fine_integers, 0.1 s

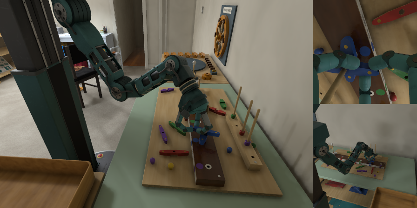R 558 -209 82, 15 -8 -99, -65 74 -16, 18, tips 0 -18 136, 13 8 136, -17 10 136. Base. Camera 476 -694 476, -10 85 -51, 99 11 -1
55764,-20950,8176,-10722,28281,-1945,1799,0,-1763,13553,1315,759,13565,-1652,954,13613,0,0,0

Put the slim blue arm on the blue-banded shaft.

55767,-20955,8031,-10719,28264,-1968,293,0,-1586,13483,1112,857,13504,-1139,846,13345,-2,0,-1
